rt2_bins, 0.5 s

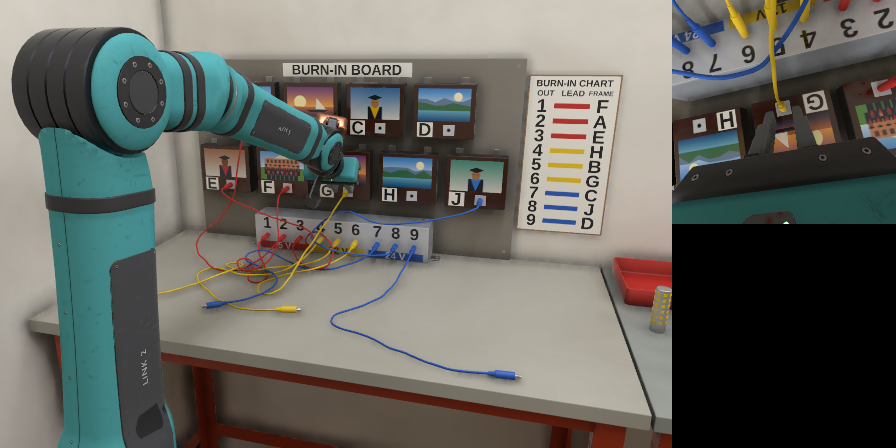R 813 59 964, 81 13 -57, -16 99 0, 24. Camera -325 -465 1277, 86 41 -30, 43 -90 -1

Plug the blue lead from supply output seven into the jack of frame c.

0 77 147 153 125 138 205 198
